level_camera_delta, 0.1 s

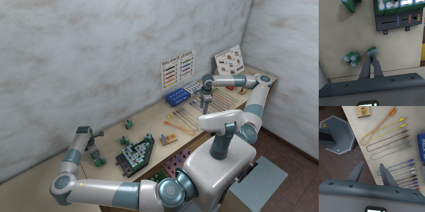R 289 905 958, 0 100 0, -12 0 99, 60. L -466 1012 639, 0 100 0, 60 0 -80, 11. Base. Camera 1093, -3 66 75, 100 5 0

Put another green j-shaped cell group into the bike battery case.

R500500500500500500500 L501476500500500500489 B500500500
